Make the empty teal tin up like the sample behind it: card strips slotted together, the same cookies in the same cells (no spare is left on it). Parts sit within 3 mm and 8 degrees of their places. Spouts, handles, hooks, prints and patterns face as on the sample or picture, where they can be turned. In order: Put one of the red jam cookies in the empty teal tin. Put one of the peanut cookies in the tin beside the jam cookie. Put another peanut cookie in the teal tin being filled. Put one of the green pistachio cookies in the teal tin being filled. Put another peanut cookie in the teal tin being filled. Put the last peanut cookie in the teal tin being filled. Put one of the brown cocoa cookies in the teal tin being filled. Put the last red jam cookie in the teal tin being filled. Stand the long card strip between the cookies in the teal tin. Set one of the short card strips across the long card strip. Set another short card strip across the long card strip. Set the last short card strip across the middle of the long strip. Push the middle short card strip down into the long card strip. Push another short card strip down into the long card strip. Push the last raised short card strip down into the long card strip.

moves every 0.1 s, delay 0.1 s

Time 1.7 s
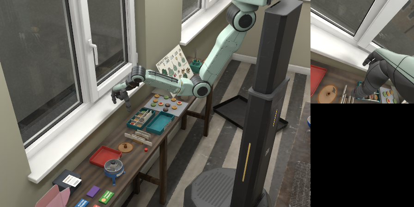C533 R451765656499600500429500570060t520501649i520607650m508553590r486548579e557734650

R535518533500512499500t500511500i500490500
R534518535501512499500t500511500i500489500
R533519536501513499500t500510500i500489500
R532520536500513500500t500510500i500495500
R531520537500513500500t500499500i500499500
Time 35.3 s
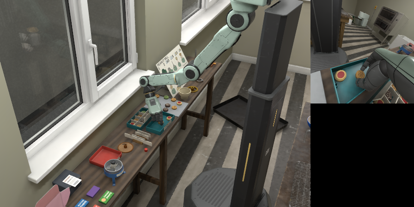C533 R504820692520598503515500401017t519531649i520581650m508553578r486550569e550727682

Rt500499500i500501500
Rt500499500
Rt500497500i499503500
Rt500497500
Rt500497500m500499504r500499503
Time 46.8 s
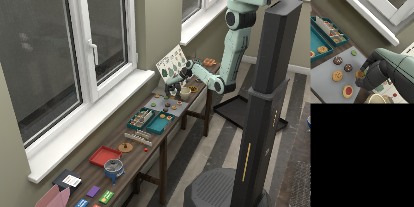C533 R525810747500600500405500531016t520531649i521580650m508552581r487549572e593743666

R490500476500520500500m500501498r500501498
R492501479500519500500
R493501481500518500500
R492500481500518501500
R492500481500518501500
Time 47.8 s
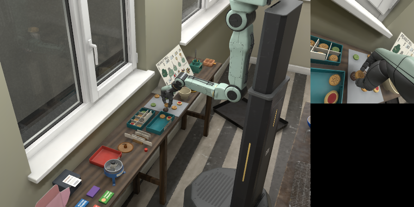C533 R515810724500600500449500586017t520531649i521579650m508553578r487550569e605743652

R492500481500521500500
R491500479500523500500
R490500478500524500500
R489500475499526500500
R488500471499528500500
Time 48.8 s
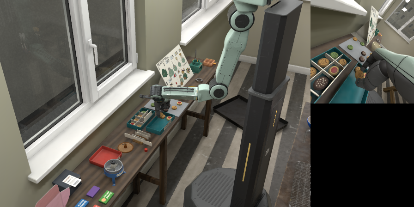C533 R503810696499600501543499590017t520531649i521580650m508553578r487551569e579741658

R488501470498521499500
R492503479498514500500
R495505488498507500500
R498505494498503500500
R499503497499502500500
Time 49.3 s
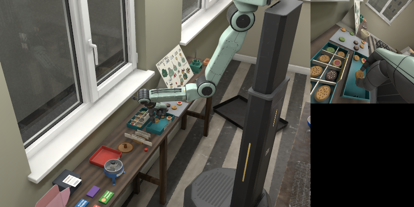C533 R498811683499600501570500571017t520531649i521580650m508553578r487551569e564737656

hold
hold
hold
R500506499
R501512499500499500500
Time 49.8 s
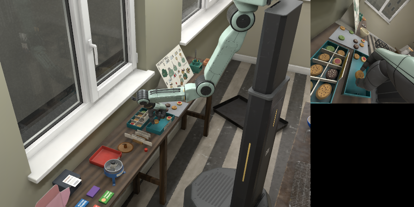C533 R497812682499600500572500570017t520531649i521580650m508553578r487551569e563737656

R500515500
R500516500
R500512500
R500507500
R500504500
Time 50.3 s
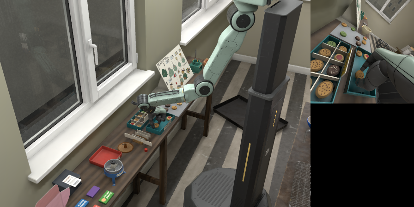C533 R497819682500600501571500570017t520531649i521580650m508553578r487551569e561736656

hold
R500501500
hold
hold
hold
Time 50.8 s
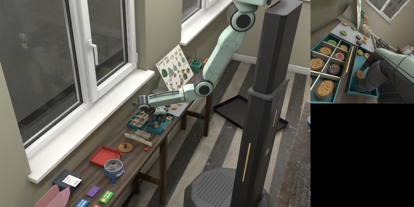C533 R497820682499600500571500570017t520531649i521580650m508553578r487551569e560736656

Rt500504499i500496499
Rt500501500i500499500
Rt500499500i500501500
Ri500501500
Rt500499500i500501500
Rt500499500i500501500
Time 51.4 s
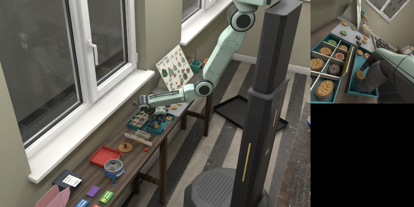C533 R497820682499600500571500570019t520529649i520581651m508553578r487551569e560736656

Rt500495500i499505500m500500501
Rt500495500i499505500m500499506r500498505
Rt500497500i499504499m500499508r500499506
Rt500500499m500499508r500499507
Rt500501500m500500505r500499505
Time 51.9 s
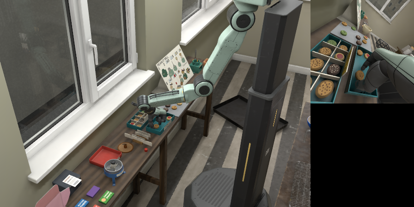C533 R497820682499600500571500570026t520525649i519587650m508552583r487550574e560736656

Rr500499504
R500496500i500499500m500501502
R500490500
R500488500
R501489500
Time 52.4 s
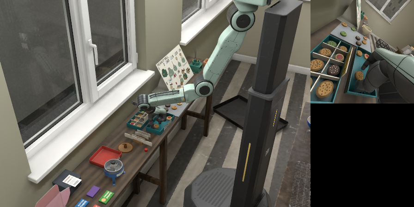C533 R497818682499600500571500570025t520526649i519587650m508552589r487549579e561736656

R501492500
R500495500
hold
R499499500
hold
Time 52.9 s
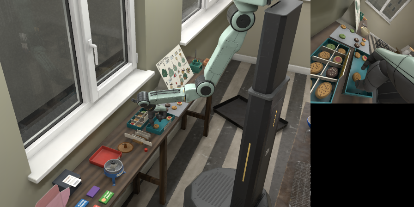C533 R497814682499600500571500570025t520526649i519587650m508553589r487549579e562737656

hold
hold
R502500501500493500500t500503500i500497500
R503500502500485500500t500507500i501494500
R505500503500479500500t500510500i501491500
R505500504500474500500t500511500i501489500
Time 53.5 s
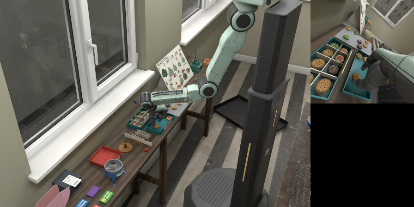C533 R498814682500600500560500580018t520530649i520583650m508553589r487549579e566738656

R506500504500470500500t500510500i501489500
R505500503500469501500t500503499i500497499
R505500503500468501500t500499500i500501500
R505500503501468500500t499501500i500498500
R505501503501469500500t500502500i500498500
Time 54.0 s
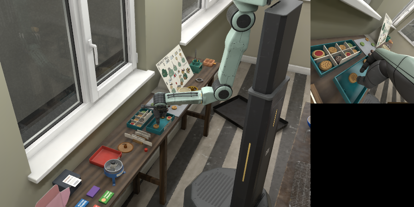C533 R501814684500600500506500600006t520539648i521574650m508553589r487549579e586743655

R504502503500470501500t500509498i501492498m500500497r500500497
R504503503500473501500t500502500i500499500m500500501r500500501
R504504502500478501500t500502500i500499500m500500501r500500501
R503508501500485501500t501505499i501495499m500500498r500500499
R502511501500492501500t500498501i500501501m500500501r500500501
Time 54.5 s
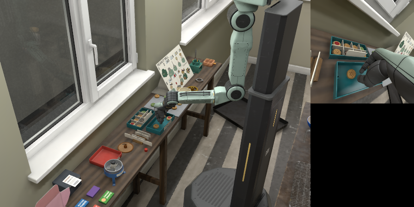C533 R503816686500600500457500590000t519544648i522569649m508553589r487549579e604743656

R501512500t500502500i500499500m500499500r500499500
R499510499t499496501i499504501m500500502r500500501
R495505497500500500500
R492501494
R489499492
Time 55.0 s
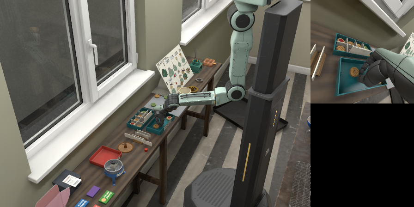C533 R502820685500600500453500588000t519543649i521570650m508553590r487548579e604743655

R488500491
R489500491
R491500493
R493500495
R496500497
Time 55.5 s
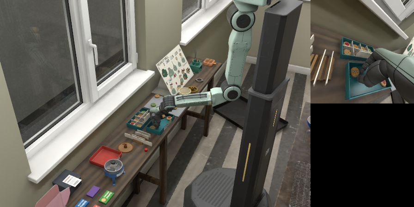C533 R496820681500600500453500588000t519542649i521571650m508553590r487549579e599743656

R498500498
R498500499
hold
R499499499
hold
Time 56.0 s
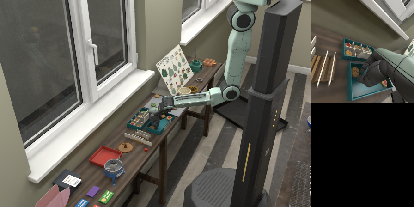C533 R495820680500600500453500588000t519542649i521571650m508553590r487549579e597743656

hold
hold
R502497502t501498500i500502500
R505492504
R506486505t500498500
R505484504
